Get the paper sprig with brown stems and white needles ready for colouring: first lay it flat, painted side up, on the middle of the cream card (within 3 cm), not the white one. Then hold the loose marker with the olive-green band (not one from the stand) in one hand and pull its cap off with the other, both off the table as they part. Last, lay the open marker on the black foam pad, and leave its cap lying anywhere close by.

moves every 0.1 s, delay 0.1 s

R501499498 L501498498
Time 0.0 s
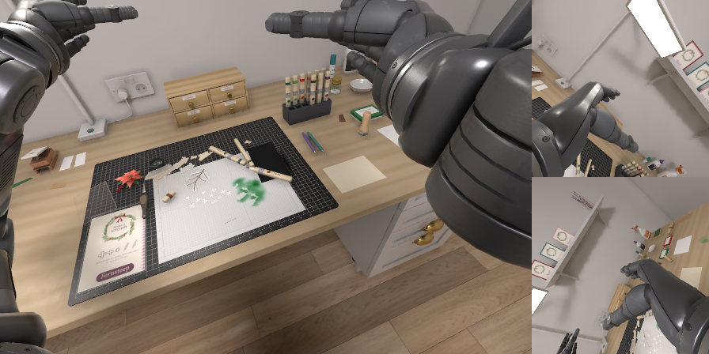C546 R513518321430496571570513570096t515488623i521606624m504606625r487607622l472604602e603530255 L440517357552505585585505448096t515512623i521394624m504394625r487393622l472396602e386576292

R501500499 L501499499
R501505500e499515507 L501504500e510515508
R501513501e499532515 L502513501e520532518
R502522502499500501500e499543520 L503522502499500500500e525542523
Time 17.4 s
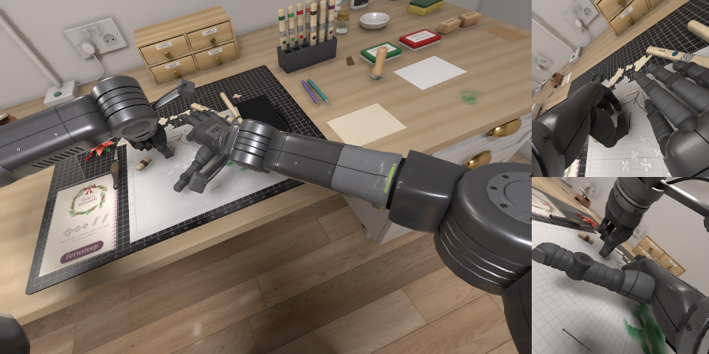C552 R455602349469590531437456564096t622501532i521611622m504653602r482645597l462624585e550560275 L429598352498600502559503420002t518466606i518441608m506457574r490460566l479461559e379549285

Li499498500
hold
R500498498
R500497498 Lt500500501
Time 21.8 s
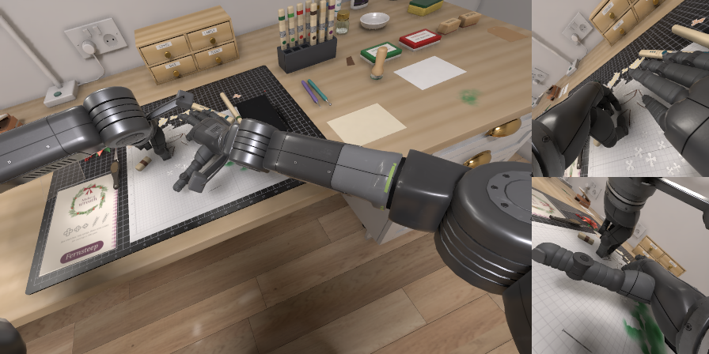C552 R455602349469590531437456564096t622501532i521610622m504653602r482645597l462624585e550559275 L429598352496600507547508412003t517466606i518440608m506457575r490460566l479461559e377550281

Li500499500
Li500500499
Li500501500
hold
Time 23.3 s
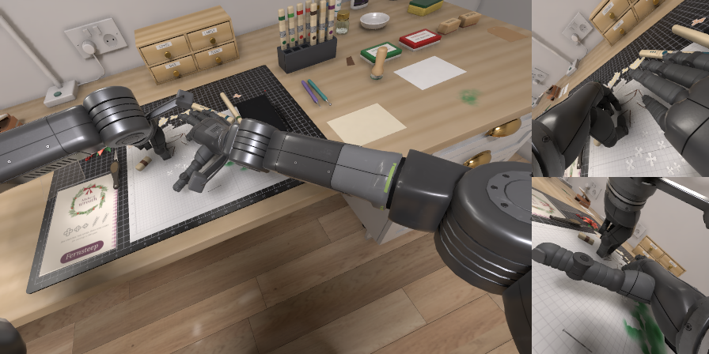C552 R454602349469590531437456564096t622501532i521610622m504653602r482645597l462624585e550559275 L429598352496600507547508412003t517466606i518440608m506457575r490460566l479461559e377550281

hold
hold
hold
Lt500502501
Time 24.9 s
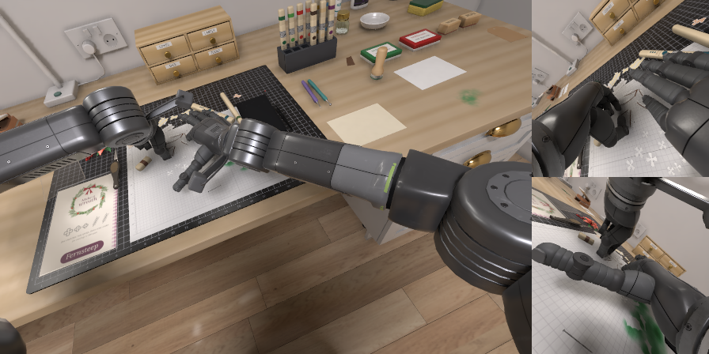C552 R454602349469590531437456564096t622501532i521610622m504653602r482645597l462624585e550559275 L429598352496600507547508412003t518466606i518440608m506457575r490460566l479461559e377550281

hold
hold
Lt500502502
hold
hold
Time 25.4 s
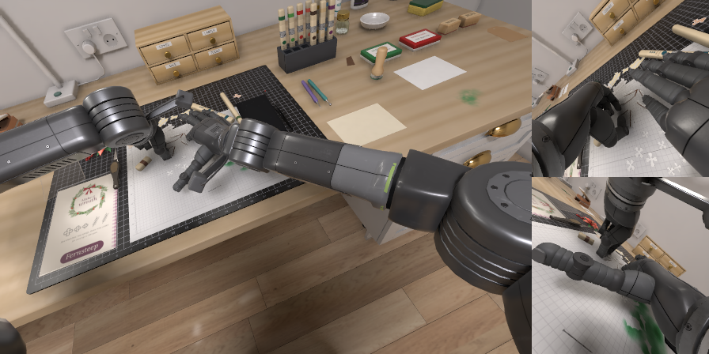C552 R454601349469590531437456564096t622501532i521610622m504653602r482645597l462624585e550559275 L429598352496600507547508412003t518466606i518440608m506457575r490460566l479461559e377550281

hold
Lt500502501
hold
hold
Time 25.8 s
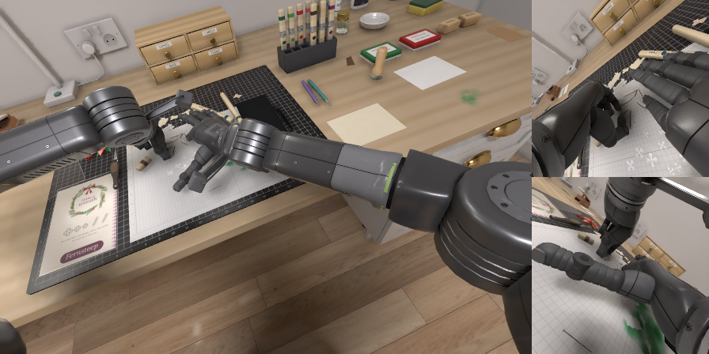C552 R455602349469590531437456564096t622501532i521610622m504653602r482645597l462624585e550559275 L429598352496600507547508412003t518467606i518440608m506457575r490460566l479461559e377550281

Lt500501501
R500498499 L501499499500500499500
R498496498 L500497500498500498500
R494496496502500501500 L500495500497500498500
R488497494503500502500 L500496499498500499500
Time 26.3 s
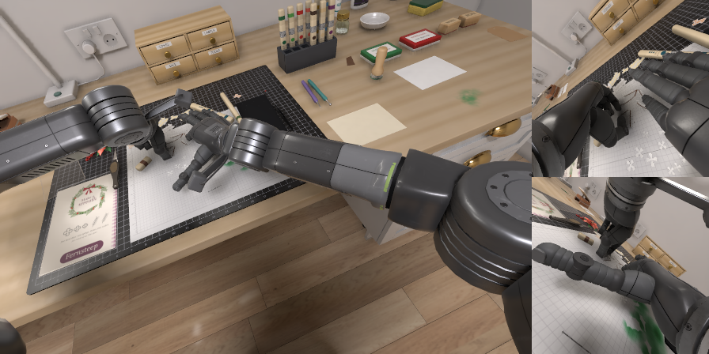C552 R454601349469590531437456564096t622501532i521610622m504653602r482645597l462624585e550559275 L429598352497600506547507412003t518467607i518440608m506457575r490460566l479461559e377550281

R485500493503500503500 Lt500499500
R487502493 L501498499
R492503495501500501500
R497503497
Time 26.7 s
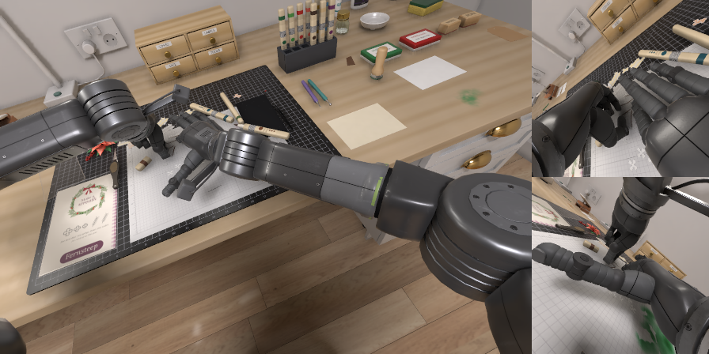C552 R449601347467588534438452563096t622501532i521610622m504653602r482645597l462624585e547563274 L429597352498600504547504412003t518467607i518440608m506457575r490460566l479461559e377549281

R500502498
hold
hold
hold
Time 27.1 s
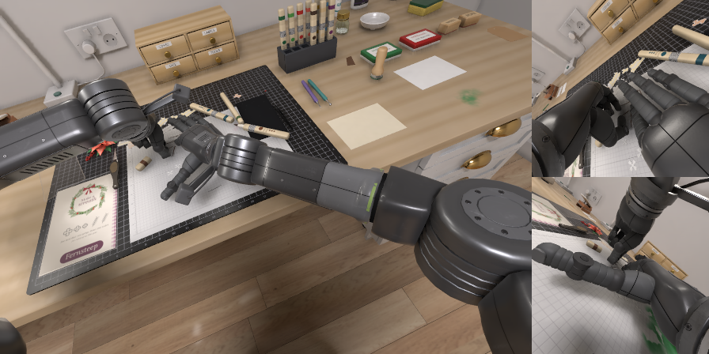C552 R448602346466588534438452562096t622501532i521610622m504653602r482645597l462624585e547564274 L429597352498600504548504412003t518466607i518440608m506457575r490460566l479461559e377549281

hold
hold
hold
hold
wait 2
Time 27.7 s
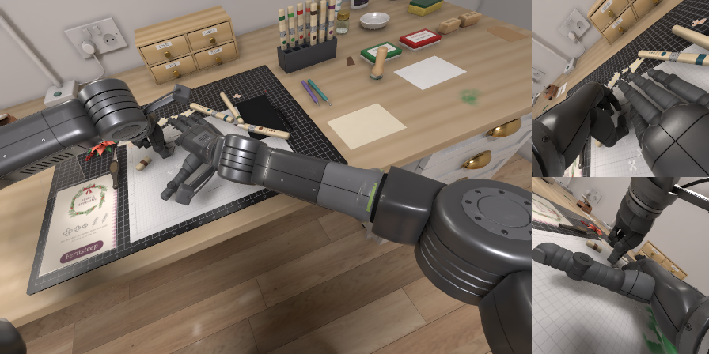C552 R448602346466588534438452562096t622501532i521610622m504653602r482645597l462624585e547564274 L429597352498600504547504412003t518466607i518440608m506457575r490460566l479461559e377549281

R500499499
hold
R500500498
hold
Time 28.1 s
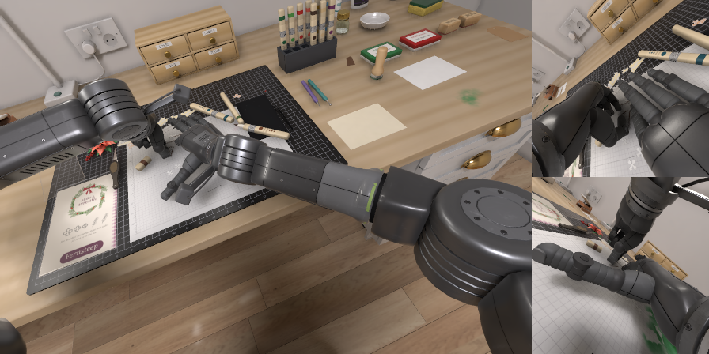C552 R448603346466588534438452562096t622501532i521611622m504653602r482645597l462624585e547564274 L429597352498600504547504412003t518466607i518440608m506457575r490460566l479461559e377549281

hold
Ri501499501
hold
hold
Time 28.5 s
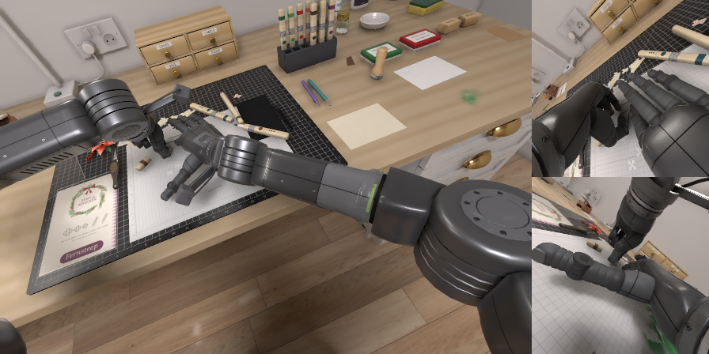C552 R448603346466588534439452562096t622501532i521611622m504653602r482645597l462624585e547565274 L429597352498600504547504412003t518466607i518440608m506457575r490460566l479461559e377549281

hold
hold
hold
Ri500498501
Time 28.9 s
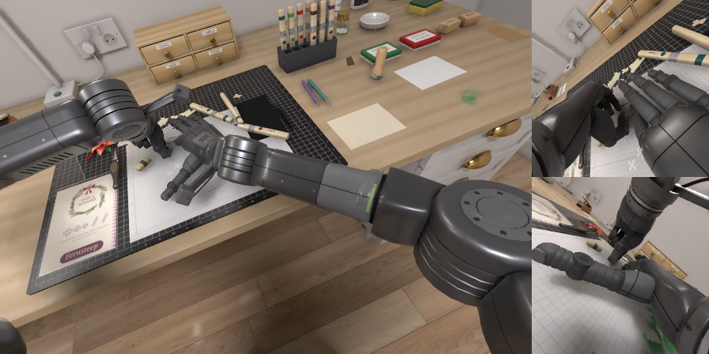C552 R448603346466588534439452562096t622501532i522611622m504653602r482645597l462624585e547565274 L429597352498600504547504412003t518466607i518440608m506457575r490460566l479461559e377549281

hold
hold
R500500499
hold
R501500498500500500500
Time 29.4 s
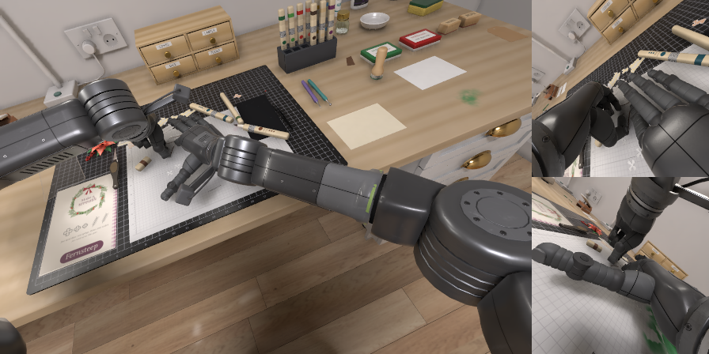C552 R448603346466588535439452562096t622501532i521611622m504653602r482645597l462624585e547565274 L429597352498600504547504412003t518466607i518440608m506457575r490460566l479461559e377549281

Ri500498501
Ri500497501
R500499499i500495502
Ri501494502
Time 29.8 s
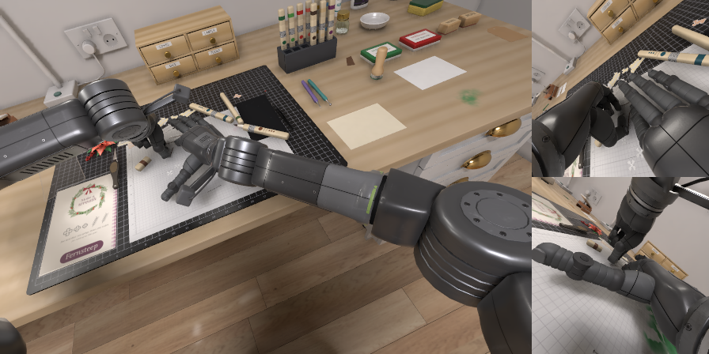C552 R448603346466587535439451562096t622501532i521611622m504653602r482645597l462624585e547565274 L429597352498600504547504412003t518466607i518440608m506457575r490460566l479461559e377549281

Ri501493503
hold
hold
Ri500494502
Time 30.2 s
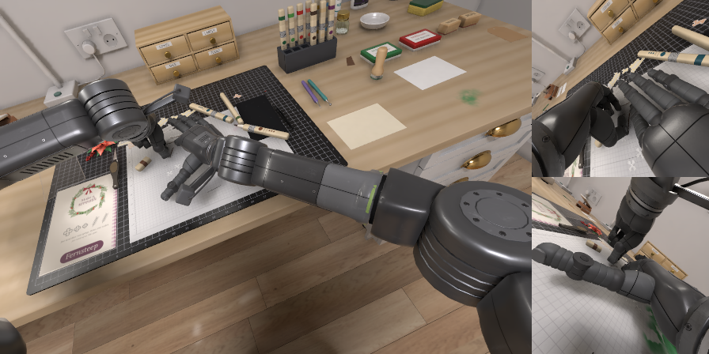C552 R448603346466587535439451562096t622501532i522610623m504653602r482645597l462624585e547565274 L429597352498600504547504412003t518466607i518440608m506457575r490460566l479461559e377549281

Ri499495502
hold
Ri498496502
hold
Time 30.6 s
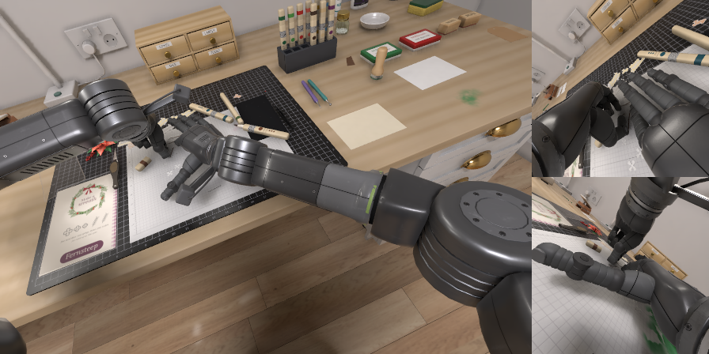C552 R448603346466587535439451562096t622501532i522610623m504653602r482645597l462624585e547565274 L429597352498600504547504412003t518466607i518440608m506457575r490460566l479461559e377549281

Ri499497501
Ri500499501
Ri501500500
Ri502502499
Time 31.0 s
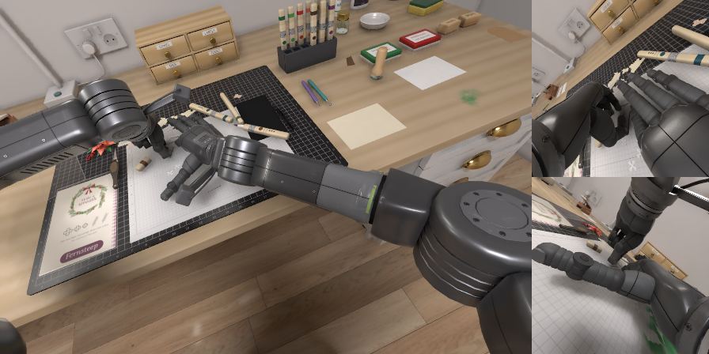C552 R448603346466587535439451562096t622501532i521609623m504653602r482645597l462624585e547565274 L429597352498600504547504412003t518466607i518440608m506457575r490460566l479461559e377549281

R501497499i502500500
R502494499
R506492499499500499500i500498501
R512492500i499499500
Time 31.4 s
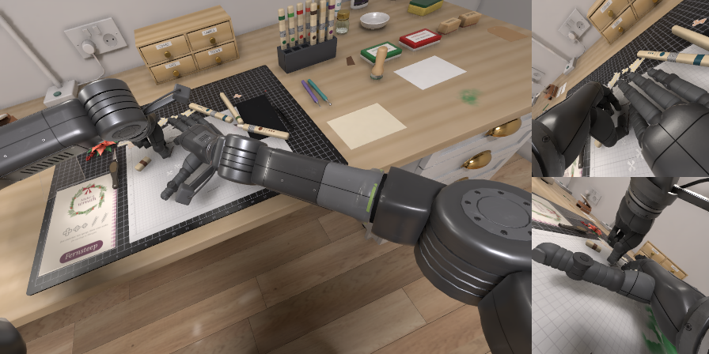C552 R448602346466588534439452562096t622501532i523611622m504653602r482645597l462624585e547564274 L429597352498600504547504412003t518466607i518440608m506457575r490460566l479461559e377549281

R519493502498500498500
R521496503497500497500
R514497502
Ri500499501
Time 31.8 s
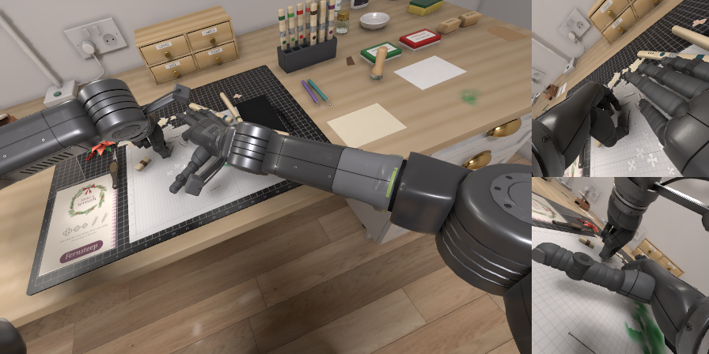C552 R454600348469589532437455564096t622501532i522610622m504653602r482645597l462624585e552559275 L429597352498600504547505412003t518466607i518440608m506457575r490460566l479461559e377549281

hold
R500498498i499500500
Ri500501500
hold
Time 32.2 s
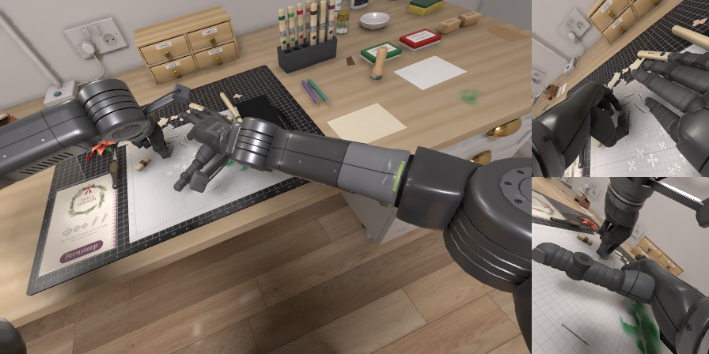C552 R456600348469590531437456564096t622501532i522609623m504653602r482645597l462624585e552558275 L429597352498600504547504412003t518466607i518440608m506457575r490460566l479461559e377549281

Ri500502499
hold
hold
R497500497 L499498497500502500500
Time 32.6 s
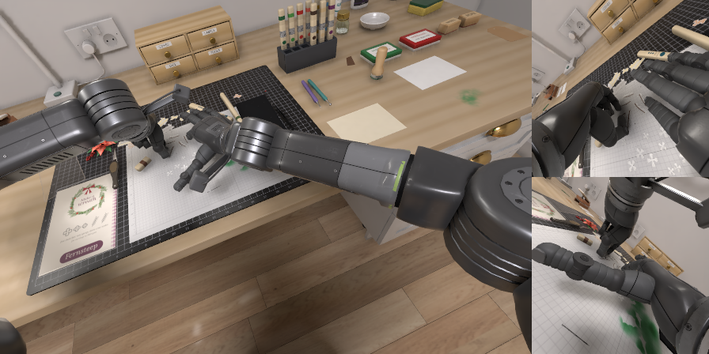C552 R456600348469590531437456564096t622501532i522610622m504653602r482645597l462624585e552558275 L429597352498600504547504412003t518466607i518440608m506457575r490460566l479461559e377549281

R494502496 L498498495500504500500
R495502496e494507499
R499501497e497508499 L500498498
Re498506500
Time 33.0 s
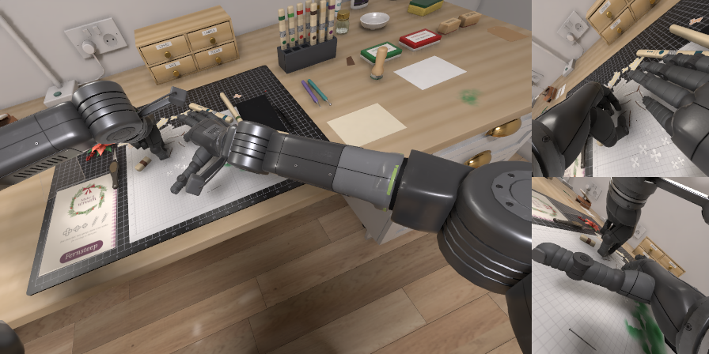C552 R454601347469590531437456564096t622501532i521610622m504653602r482645597l462624585e551560275 L428597351498600504544504410003t518466607i518440608m506457575r490460566l479461559e376549279

R501500499
hold
hold
R500499498
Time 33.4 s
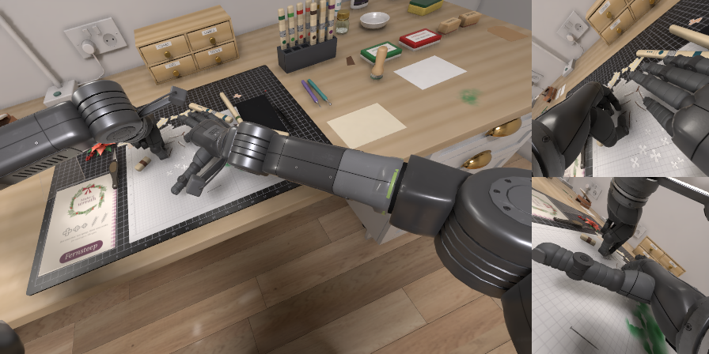C552 R454601347469590531437456564096t622501532i521610622m504653602r482645597l462624585e551561275 L428597351498600504544504410003t518466607i518440608m506457575r490460566l479461559e376549279

hold
R501500499
hold
hold
hold
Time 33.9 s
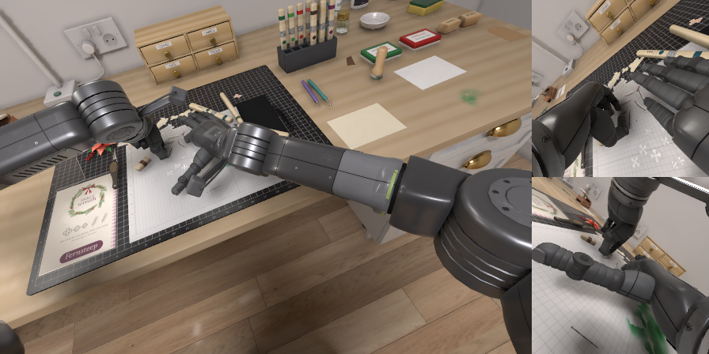C552 R454602347469590531437456564096t622501532i521610622m504653602r482645597l462624585e551561275 L428597351498600504544504411003t518466607i518440608m506457575r490460566l479461559e376549279

R500499498
hold
hold
hold
hold
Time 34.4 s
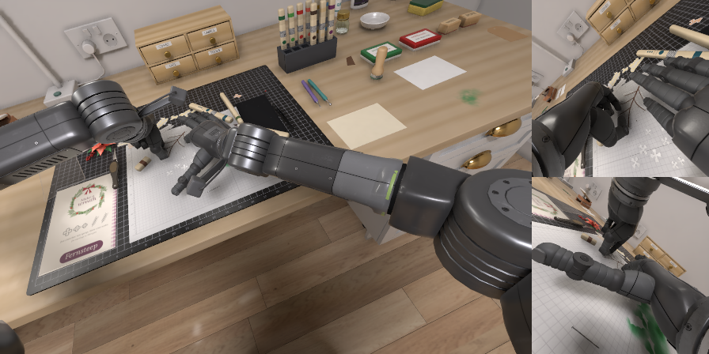C552 R454602347469590531437456564096t622501532i521610622m504653602r482645597l462624585e551562275 L428597351498600504544504411003t518466607i518440608m506457575r490460566l479461559e376549279

hold
hold
hold
hold
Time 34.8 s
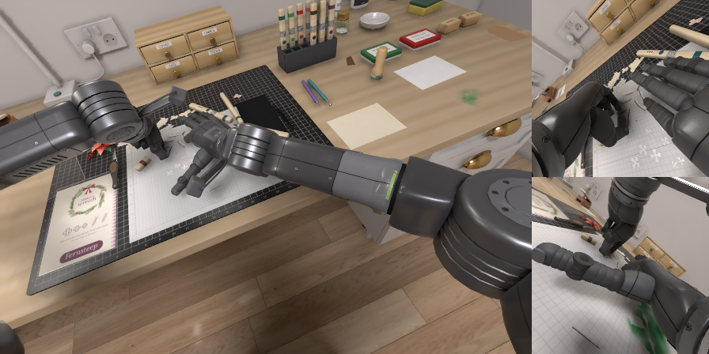C552 R454602347469590531437456564096t622501532i521610622m504653602r482645597l462624585e551562275 L428597351498600504544504411003t518466607i518440608m506457575r490460566l479461559e376549279

hold
hold
R501499499
hold
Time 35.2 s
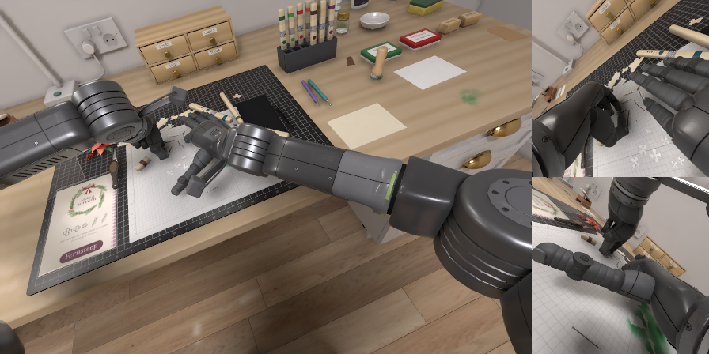C552 R454602347469590531437456564096t622501532i521610622m504653602r482645597l462624585e551562275 L428597351498600504544504411003t518466607i518440608m506457575r490460566l479461559e376549279

hold
hold
hold
hold
L499498500
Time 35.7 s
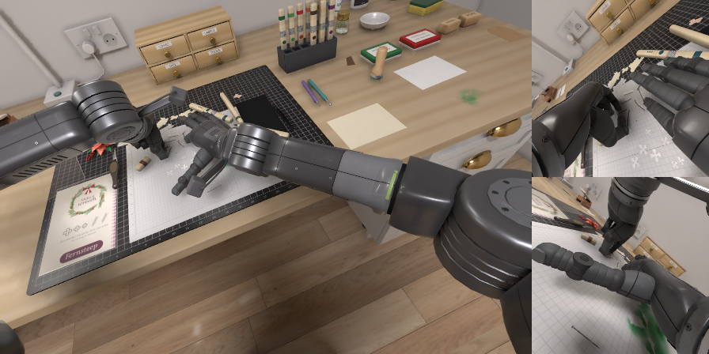C552 R454602347469590531437456564096t622501532i521611622m504653602r482645597l462624585e551562275 L428597351498600504544504411003t518466607i518440608m506457575r490460566l479461559e376549279

hold
L499499500
hold
L500500499
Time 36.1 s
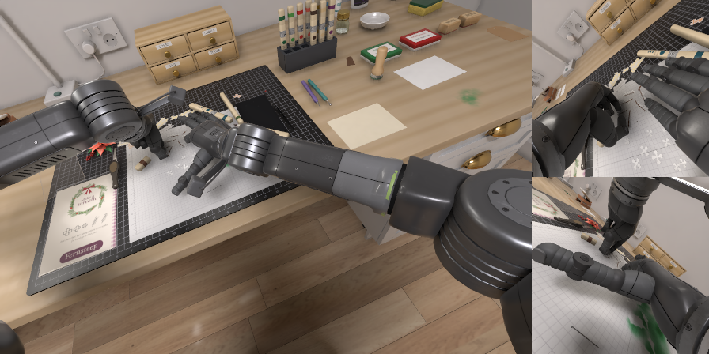C552 R454602347469590531437456564096t622501532i521611622m504653602r482645597l462624585e551562275 L428597351498600504544504411003t518466607i518440608m506457575r490460566l479461559e376549279

L500500499
L500500499
L500500499
hold
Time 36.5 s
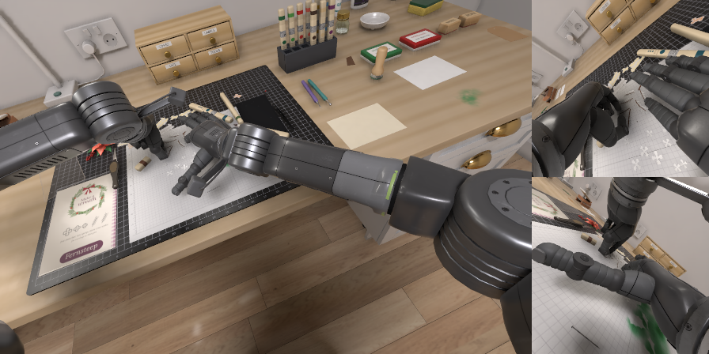C552 R454602347469590531437456564096t622501532i521611622m504653602r482645597l462624585e551562275 L428598352498600504544504410003t518466607i518440608m506457575r490460566l479461559e376549279

L501499499
hold
hold
hold
R500499498 L500499499498500499500
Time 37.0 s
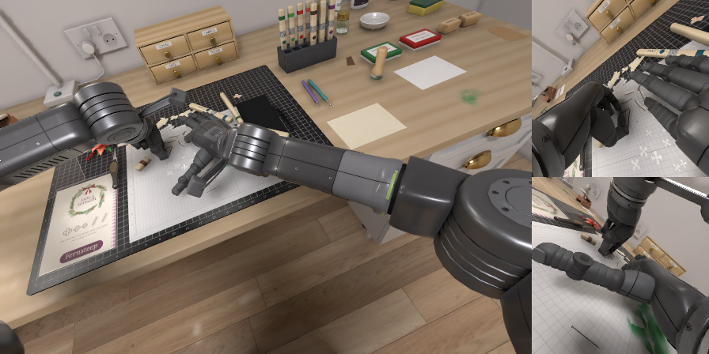C552 R454602347469590531437456564096t622501532i521611622m504653602r482645597l462624585e551562275 L428598352498600504544504411003t518466607i518440608m506457575r490460566l479461559e376549279

L500499499497500499500
L501498499498500499500
L501498499
hold
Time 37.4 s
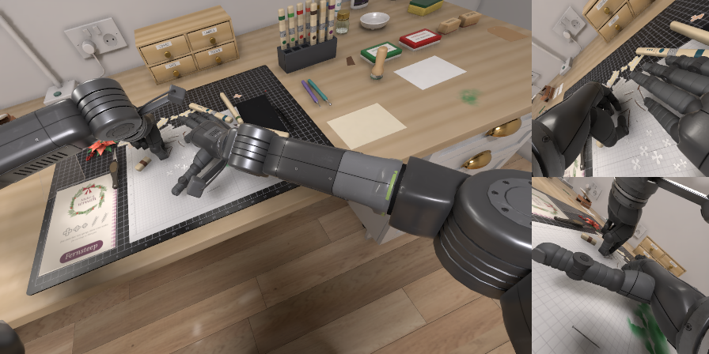C552 R454602347469590531437456564096t622501532i521611622m504653602r482645597l462624585e551562275 L428598351500600501544501410003t518466607i518440608m506457575r490460566l479461559e376549279

hold
hold
L500499499
L499499500
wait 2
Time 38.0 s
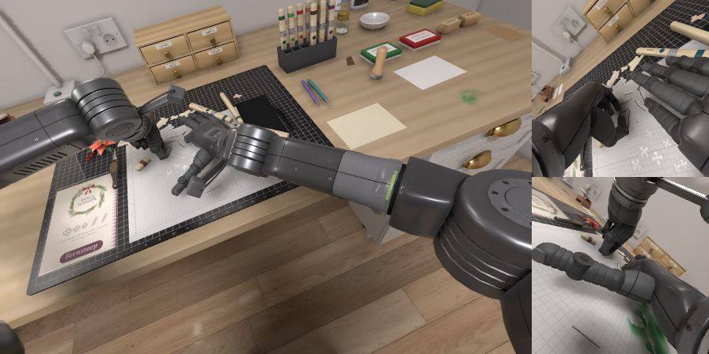C552 R454602347469590531437456564096t622501532i521611622m504653602r482645597l462624585e551562275 L428598352500600501544501410003t518466607i518440608m506457575r490460566l479461559e376549279

Li500499500
hold
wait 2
L500498500500501500500
L500498501500503500500
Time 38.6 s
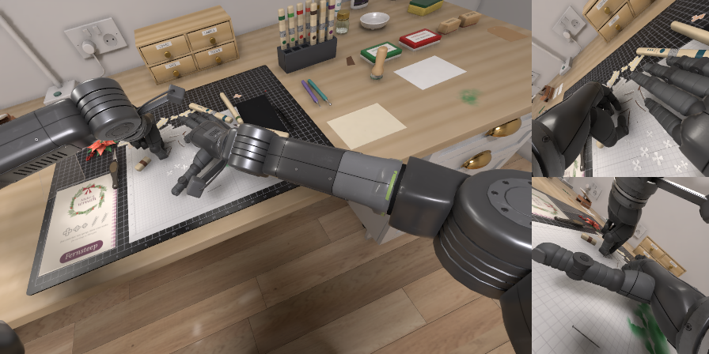C552 R454602347469590531437456564096t622501532i521611622m504653602r482645597l462624585e551562275 L427598352500600501544501410003t518466607i518439608m506457575r490460566l479461559e376549279

L500497502500505500500
L499498502500507500500
L499498503500509500500i500501500
L499498504500510500500
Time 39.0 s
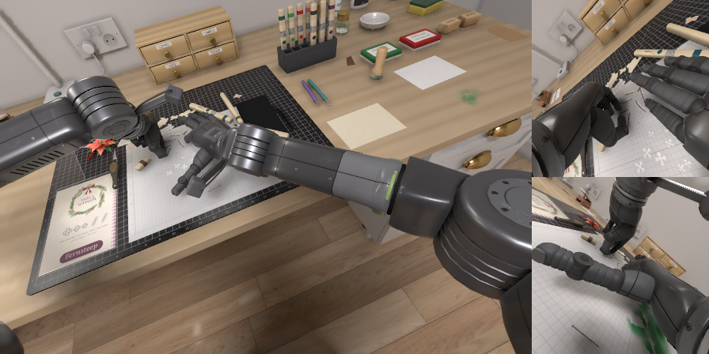C552 R454602347469590531437456564096t622501532i521611622m504653602r482645597l462624585e551562275 L427598353500600501538501408003t518466607i518439608m506457575r490460566l479461559e376549278

L500498505500511500500
L500499506500512500500
L500498506501512500500
L500498506501512500500
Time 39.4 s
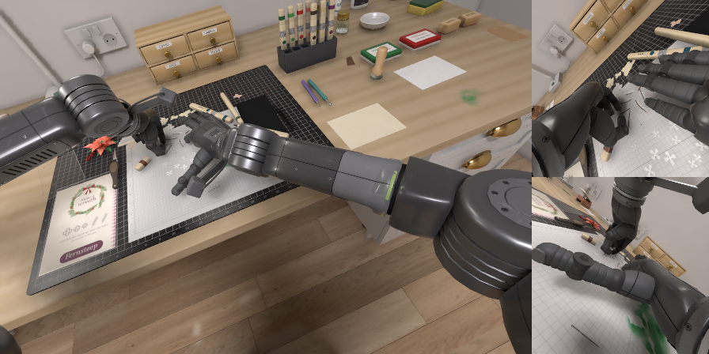C552 R454602347469590531437456564096t622501532i521611622m504653602r482645597l462624585e551562275 L427598355500600500524500403003t518466607i518440608m506457575r490460566l479461559e375549276

L501498505500512500500i500499500
L501498505500512500500
L501498506500512500500
L501499506500512500500
